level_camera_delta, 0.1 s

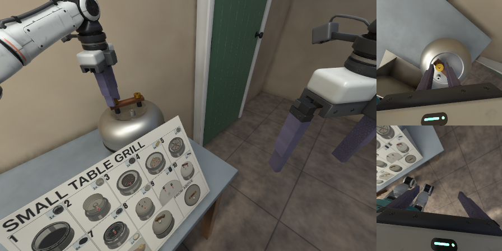R 230 238 192, 0 100 0, 99 0 16, 128. L -260 281 484, 0 100 0, 2 0 100, 34. Base. Camera 551, 0 63 77, 100 0 0

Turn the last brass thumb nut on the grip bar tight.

R500500500 L501500500500448500500 B500500500
